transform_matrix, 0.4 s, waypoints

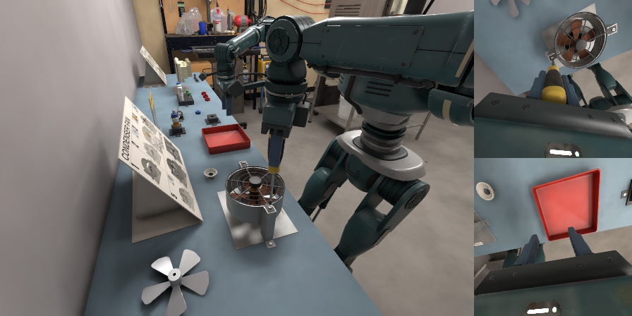R 411 -343 181, -1 -1 -100, -2 -100 1, 58. L 444 141 265, 1 -1 -100, -63 -78 0, 29. Base. Camera 637 464 508, -26 -79 -56, -95 32 0
right matrix: 1.000 -0.019 -0.005 0.411 -0.019 -1.000 -0.010 -0.343 -0.005 0.010 -1.000 0.181; gripper: 0.058
left matrix: 0.779 -0.627 0.006 0.444 -0.627 -0.779 -0.010 0.141 0.011 0.004 -1.000 0.265; gripper: 0.029
base: 0.000 0.000 0.000

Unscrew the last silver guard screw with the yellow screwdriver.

right matrix: 1.000 -0.019 -0.004 0.412 -0.019 -1.000 -0.002 -0.343 -0.004 0.002 -1.000 0.181
left matrix: -0.078 -0.997 -0.006 0.444 -0.997 0.078 -0.012 0.141 0.012 0.005 -1.000 0.265; gripper: 0.000
